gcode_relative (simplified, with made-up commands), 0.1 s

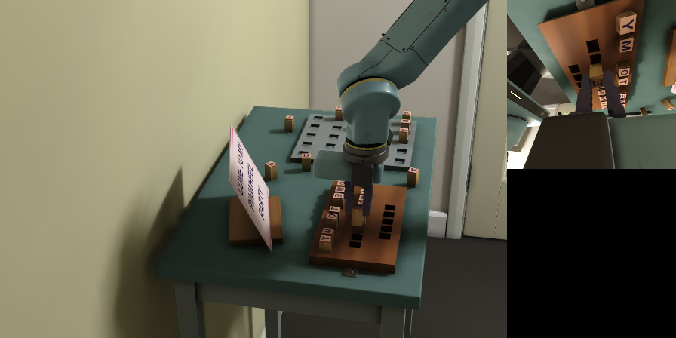R 522 262 895, 1 0 -100, 100 1 1, 16. Camera 405 1307 1516, 24 -85 -47, -97 -25 -4

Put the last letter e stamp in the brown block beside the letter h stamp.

G91 G1 X-0.1 Y0.1 Z-4.1 A0.0 B0.0 C0.0 S6.4
